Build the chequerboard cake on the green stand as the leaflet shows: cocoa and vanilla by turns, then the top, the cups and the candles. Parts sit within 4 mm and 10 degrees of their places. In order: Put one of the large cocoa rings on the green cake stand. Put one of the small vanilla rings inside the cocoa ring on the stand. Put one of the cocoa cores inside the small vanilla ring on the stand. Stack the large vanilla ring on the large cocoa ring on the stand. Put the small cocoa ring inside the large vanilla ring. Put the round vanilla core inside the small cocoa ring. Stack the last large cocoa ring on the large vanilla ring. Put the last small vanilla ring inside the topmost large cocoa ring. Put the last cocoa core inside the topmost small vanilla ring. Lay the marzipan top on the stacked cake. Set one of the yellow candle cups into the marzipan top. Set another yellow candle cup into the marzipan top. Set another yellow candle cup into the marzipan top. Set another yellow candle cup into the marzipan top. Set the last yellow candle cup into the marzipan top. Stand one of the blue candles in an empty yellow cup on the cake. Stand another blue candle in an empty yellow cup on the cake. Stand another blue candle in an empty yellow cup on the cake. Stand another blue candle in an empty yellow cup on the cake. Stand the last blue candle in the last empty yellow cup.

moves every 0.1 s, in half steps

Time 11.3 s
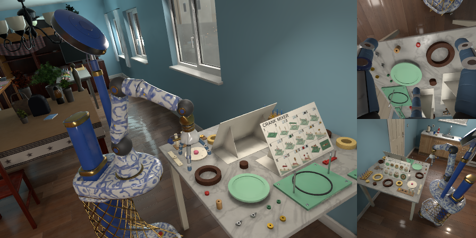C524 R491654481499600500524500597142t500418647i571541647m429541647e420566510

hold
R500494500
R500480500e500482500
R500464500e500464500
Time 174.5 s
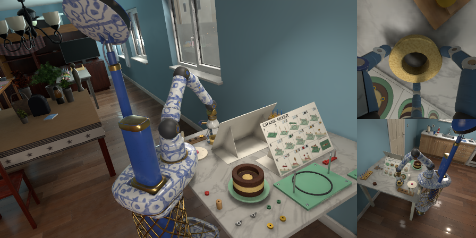C524 R528710614500600500574500567096t500441647i547527646m453528646e489581586

Rt500496500i498499500m502499500
Rt500499500i492495500m507495500
Rt500503501i487492499m511493500
Rt500508500i486493499m513492499
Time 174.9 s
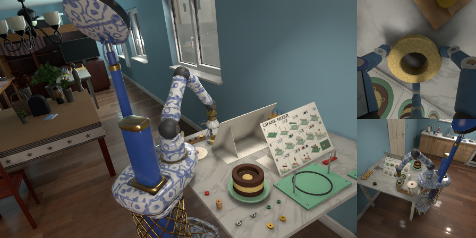C524 R527710614500600500574500567094t500440647i546525647m454526647e489581586

Ri488494499m512494499
R500490500i488495499
R500472500
R500446498
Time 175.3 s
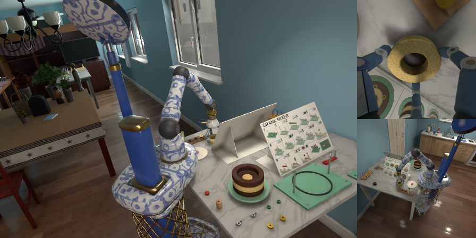C524 R527707614500600500574500567092t500442647i545525647m455525647e488580585

R500422496i488494499
R502404494e462452462
R501396490
R503392484
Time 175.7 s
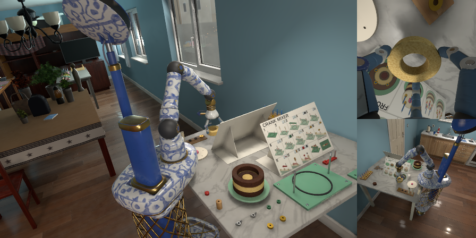C524 R528688613500600501574500567091t500442647i545525647m456524646e481569576

R505392476
R506394468
R508396460i490494499m511497499
R511402449
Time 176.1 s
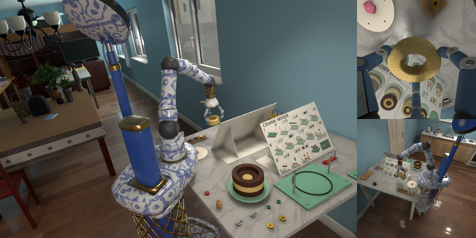C524 R529665606500600501574499567090t500442647i544525647m456524646e476560561

R515408437
R516420427
R518430417
R519442407498500500500
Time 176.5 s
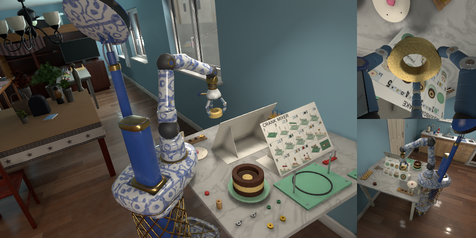C524 R533647591500600501574499567089t500442647i545524647m457525646e473554544

R521450403
R521456399
R523462397i489495499m509495499
R522472395
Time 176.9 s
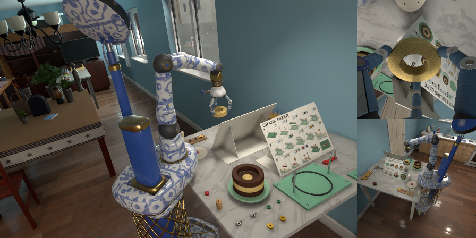C524 R537638569500600501574499567089t500443647i544524647m457525646e471552529

R524480393
R524492393
R524504393
R524516393
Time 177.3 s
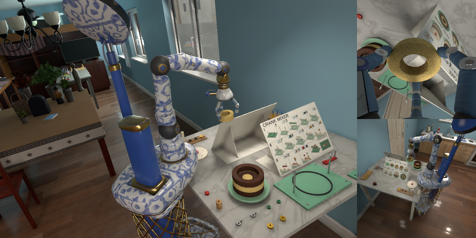C524 R543636546499600501574499567089t500443647i544524647m457524646e469552521

R522526393
R518532395498500498500i490495499
R519536397
R516540395
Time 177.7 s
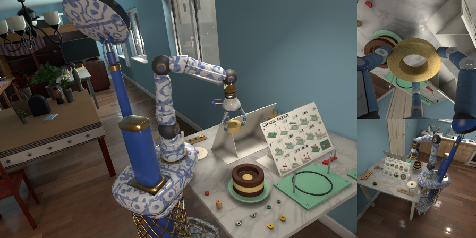C524 R547643524500600502574499567088t500443647i544524647m457524646e471552524

R517546397496500498500e558510569
R515550401e578518568
R515552401e589526547
R515558401e593532519
